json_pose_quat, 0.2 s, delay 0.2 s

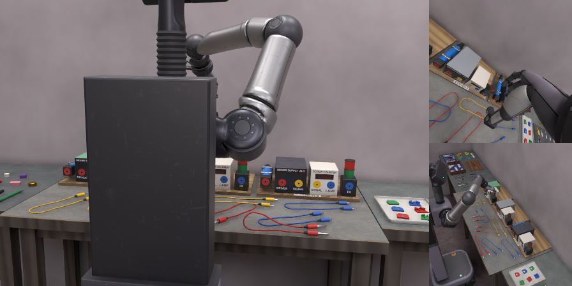R 467 -6 324, -1 1 -100, 96 -27 -1, 35, tips 13 6 96, 13 71 95, 5 37 63, -9 34 56. Base. Camera -902 -233 469, 97 14 -19, 14 -99 1
{"arm": {"position": [0.467, -0.006, 0.324], "rotation": [0.007, -0.795, -0.606, 0.001], "gripper": 0.035, "thumb": [0.013, 0.006, 0.096], "index": [0.013, 0.071, 0.095], "middle": [0.005, 0.037, 0.063], "ring": [-0.009, 0.034, 0.056]}, "base": [0.000, 0.000, 0.000]}

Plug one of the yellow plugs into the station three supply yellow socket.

{"arm": {"position": [0.484, -0.074, 0.242], "rotation": [0.015, -0.976, -0.217, 0.003], "gripper": 0.017, "thumb": [0.014, 0.020, 0.090], "index": [0.013, 0.064, 0.092], "ring": [-0.009, 0.034, 0.055]}}
